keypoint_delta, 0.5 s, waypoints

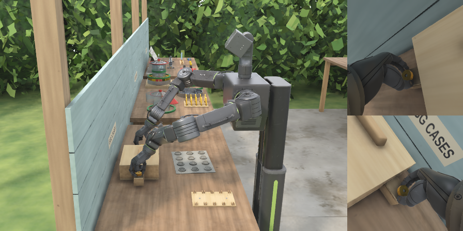R -174 821 1915, 1 100 1, -94 2 -35, 27, tips 12 19 104, 20 58 105, 6 59 106, -8 34 54, -18 33 49. L -165 820 1581, 1 100 1, 92 -1 39, 27, tips 13 -20 104, 20 -60 105, 5 -59 105, -8 -33 55, -18 -32 49. Base. Camera 882, 0 32 95, 100 0 0

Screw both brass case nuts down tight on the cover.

R500498502479500475514499520t506541479i497478491m499479489r500500498l500500499 L500500501480500474518499520t504460480i498521493m499520491r500499498l500499499 B500500499
